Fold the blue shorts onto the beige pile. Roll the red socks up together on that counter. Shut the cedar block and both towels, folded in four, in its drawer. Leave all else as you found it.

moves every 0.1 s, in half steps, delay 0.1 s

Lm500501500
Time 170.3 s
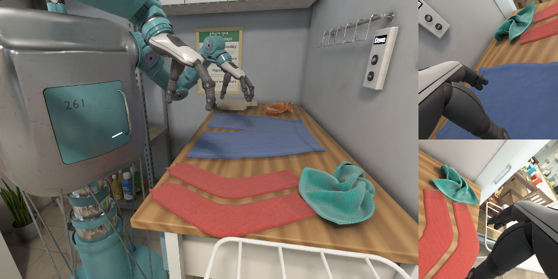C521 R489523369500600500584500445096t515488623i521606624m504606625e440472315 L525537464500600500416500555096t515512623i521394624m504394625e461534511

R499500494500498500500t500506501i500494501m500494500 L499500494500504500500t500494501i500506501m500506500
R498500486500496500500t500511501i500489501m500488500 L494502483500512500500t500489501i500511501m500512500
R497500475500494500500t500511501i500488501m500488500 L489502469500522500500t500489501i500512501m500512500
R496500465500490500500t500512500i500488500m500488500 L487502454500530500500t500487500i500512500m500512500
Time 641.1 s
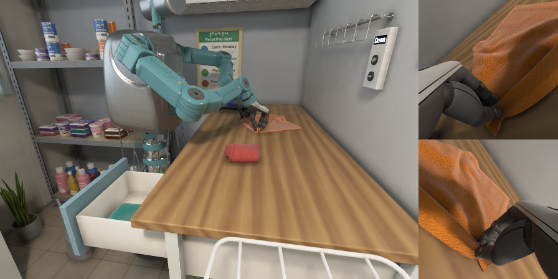C521 R556576487500600500598500521000t516536625i522551626m508551625e486536425 L549576540500600500400500493001t515465625i521449626m505449624e522504607

R504472500 L506472501
R504466500500502502500 L506466501500502500500
R506464499 L508464501
R510462499500502500500 L510462499500502500500
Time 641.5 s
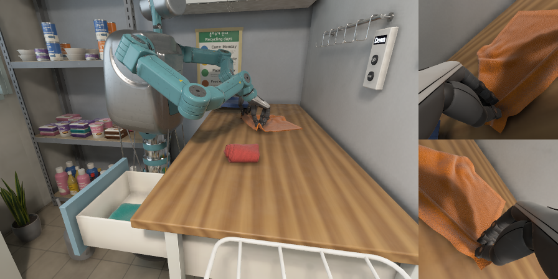C521 R557570487499600500598501520000t516536625i522551626m508551625e488533425 L550570540500600500400500494001t515465625i521449626m505449624e522501608

R510460497500502496500 L512460497500502498500e500474504
R513454495501504494500 L517454496500504496500e500470502
R513450491501506494500 L521450494501506494500e500470504
R517448490501508492500 L529448491501508492500e500472502
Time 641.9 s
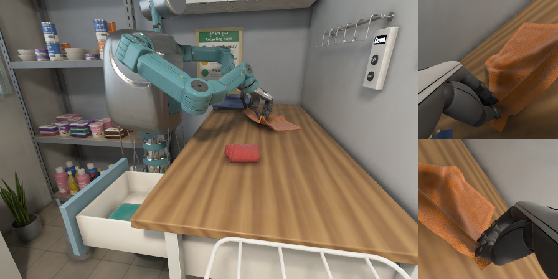C521 R560560486503600500598497517000t516536625i522551626m508551625e490529425 L553560539503600500400503497001t516465625i521449626m505449624e522495609

R521446488501508492500 L533446490499508492500e500472498
R522442486501506492500 L538442488499508492500
R522442484501506492500 L540442486499506492500
R524440485501508492500 L540440486501506490500
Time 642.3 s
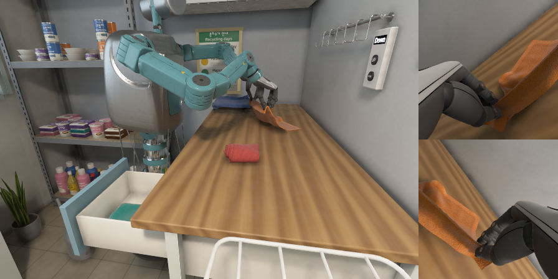C521 R565548483509600501599491512000t516536625i522551626m509551625e493524424 L562548536509600499400509502001t516465625i521449626m505449624e522489609

R522442484501508492500e510468497 L538444486501508492500
R522446486501508492500 L538444488499508492500
R520448486501508490500 L534448488499508492500
R520448486501508490500 L534448486499508490500
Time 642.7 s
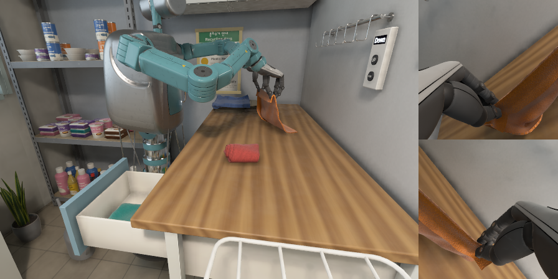C521 R570536480515599501599485506000t516536625i522551626m509551625e495519424 L570536534514599499401515508001t516465625i521449626m506449624e522484608

R518448484499508492500 L534448484499508490500
R518450484499508492500 L536448484497510490500e499476492
R518448484499510490500 L536450484497510490500
R520448484499510490500 L534450484499508492500
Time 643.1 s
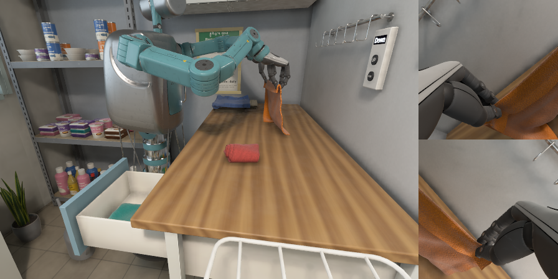C521 R574525477522598500598478500000t515536625i522551626m509551625e497513425 L578525530521598497403522514001t516464625i521448626m506449624e522480606

R520450484501510492500 L534450482499508492500
R518450482501508492500 L536450480499510490500
R516452482499508490500 L534452482497510490500
R514460485499508492500 L528462485499508492500
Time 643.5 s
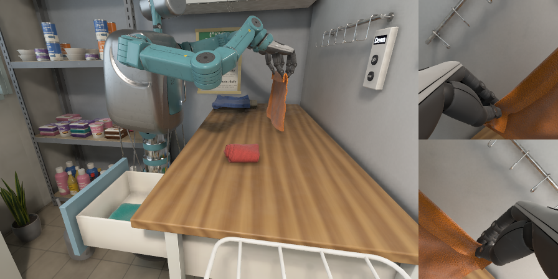C521 R578514473528596498596472493000t515536625i522551626m509552625e499509426 L585514526527596494406528520001t516464625i521448626m506449624e522477603

R511474491501506494500 L521472488499504494500
R507486495 L511484493
hold
L500500500
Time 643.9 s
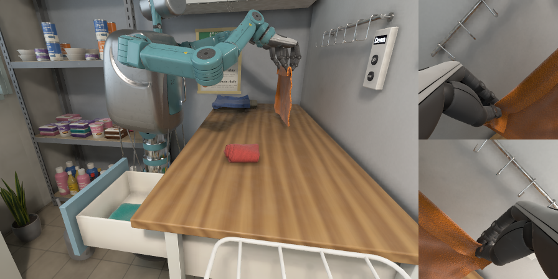C521 R580511472530595498595470491000t515536625i522551626m509552625e499507426 L588510525530595493407530522000t516464625i521448626m506449624e523476601

hold
hold
hold
hold
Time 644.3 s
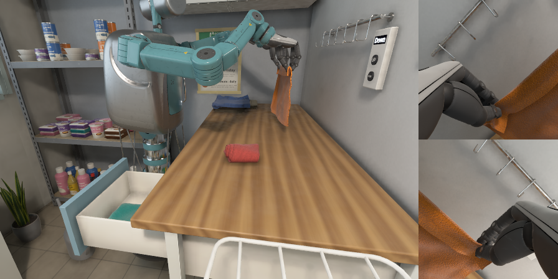C521 R580511472530595498595469491000t515536625i522551626m509552625e499507426 L588511525530595493407530522000t516464625i521448626m506449624e523476601

hold
hold
hold
hold
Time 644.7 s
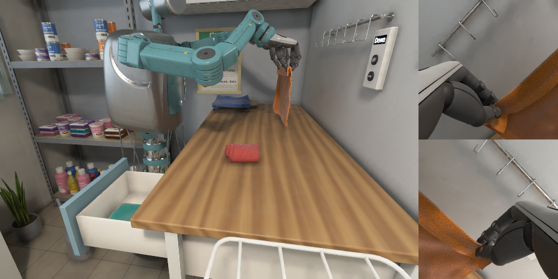C521 R580511472530595498595469491000t515536625i522551626m509552625e499507426 L588511525530595493407530522000t516464625i521448626m506449624e523476601

hold
hold
hold
hold
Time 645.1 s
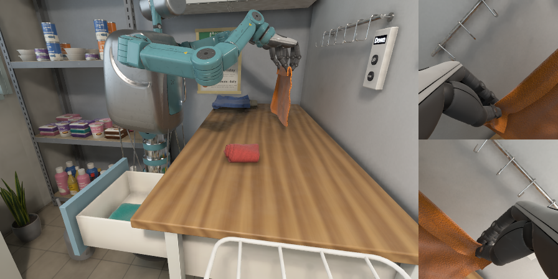C521 R580511472530595498595469491000t515536625i522551626m509552625e499507426 L588511525530595493407530522000t516464625i521448626m506449624e523476601

hold
hold
hold
hold
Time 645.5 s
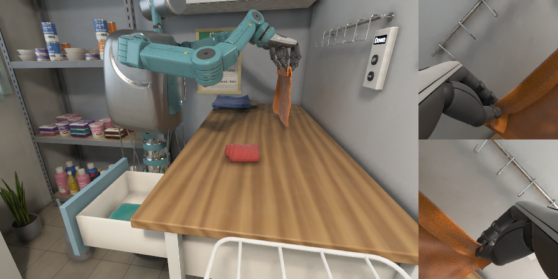C521 R580511472530595498595469491000t515536625i522551626m509552625e499507426 L588511525530595493407530522000t516464625i521448626m506449624e523476601

hold
hold
hold
hold
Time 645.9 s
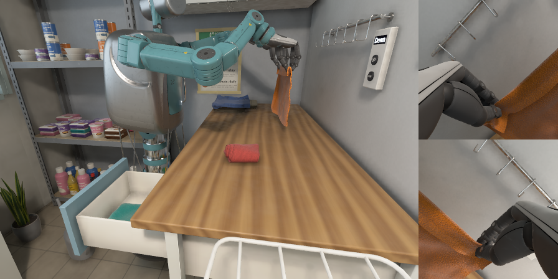C521 R580511472530595498595469491000t515536625i522551626m509552625e499507426 L588511525530595493407530522000t516464625i521448626m506449624e523476601

hold
hold
hold
hold
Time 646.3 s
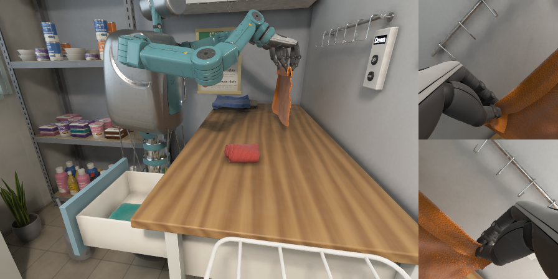C521 R580511472530595498595469491000t515536625i522551626m509552625e499507426 L588511525530595493407530522000t516464625i521448626m506449624e523476601

hold
hold
hold
hold
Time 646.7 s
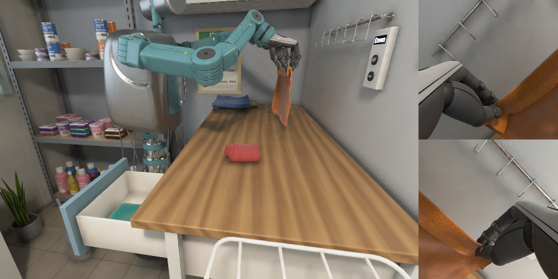C521 R580511472530595498595469491000t515536625i522551626m509552625e499507426 L588511525530595493407530522000t516464625i521448626m506449624e523476601

hold
hold
hold
hold
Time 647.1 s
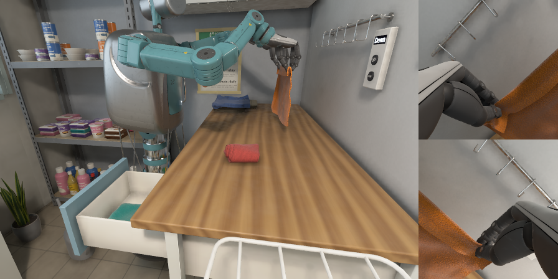C521 R580511472530595498595469491000t515536625i522551626m509552625e499507426 L588511525530595493407530522000t516464625i521448626m506449624e523476601

hold
hold
hold
hold
